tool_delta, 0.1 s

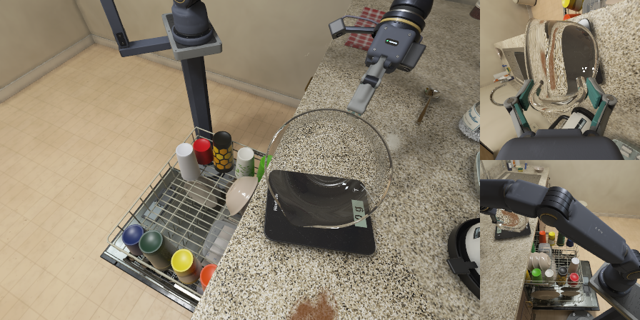R 203 300 315, -38 72 -58, 40 69 60, 88. Camera 1414, 1 82 58, 100 -1 0

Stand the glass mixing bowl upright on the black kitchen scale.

R489481539520498498490
